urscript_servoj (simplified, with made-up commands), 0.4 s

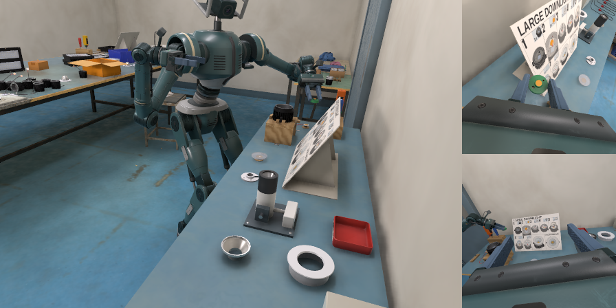R joints 3 34 59 135 -75 84 -20, 336 -337 401, 77 63 -7, 63 -77 5, 110. L joints 34 62 -29 127 -118 62 17, 485 212 234, 64 -42 -64, -54 -84 0, 37. Torso joints 371. Base. Camera 1267 -1016 566, -67 62 -41, 66 75 5
right: servoj([0.0452, 0.5870, 1.0332, 2.3531, -1.3059, 1.4614, -0.3452])
right: rq_move(0)
left: servoj([0.5973, 1.0842, -0.5003, 2.2113, -2.0552, 1.0844, 0.2963])
left: rq_move(169)
set_torso([0.371])
set_base([0.000, 0.000, 0.0000])

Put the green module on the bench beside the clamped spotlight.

left: servoj([0.5979, 1.0834, -0.5007, 2.2106, -2.0558, 1.0847, 0.2959])
left: rq_move(179)
set_base([0.005, -0.016, 0.0071])
